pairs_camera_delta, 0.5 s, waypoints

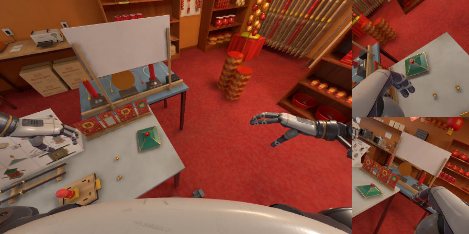R 351 64 470, -47 47 75, -64 -76 7, 96, tips 15 -12 123, 21 106 124, 4 106 125, -13 107 122, -28 104 102. L -421 104 436, -11 69 71, -78 39 -49, 52, tips 15 -14 124, 24 -81 125, 6 -80 125, -10 -40 66, -21 -39 59. Base. Head 0 51. Camera 1525, 0 -63 -78

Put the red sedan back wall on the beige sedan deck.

R: position x=+0 y=+0 z=+0 rotation rx=+0.0 ry=+0.0 rz=+0.1 thumb thumb_x=+0 thumb_y=+0 thumb_z=+0 index index_x=+0 index_y=+0 index_z=+0 middle middle_x=+0 middle_y=+0 middle_z=+0 ring ring_x=+0 ring_y=+0 ring_z=+0 little little_x=+0 little_y=+0 little_z=+0 | L: position x=+151 y=-63 z=+40 rotation rx=+6.1 ry=+29.0 rz=-1.3 grip=+1 thumb thumb_x=+0 thumb_y=+0 thumb_z=+0 index index_x=+0 index_y=-1 index_z=+0 middle middle_x=+0 middle_y=+0 middle_z=+0 ring ring_x=+0 ring_y=+0 ring_z=+0 little little_x=+0 little_y=+0 little_z=+0 | base forward=+0 left=+0 turn_left=+0.0
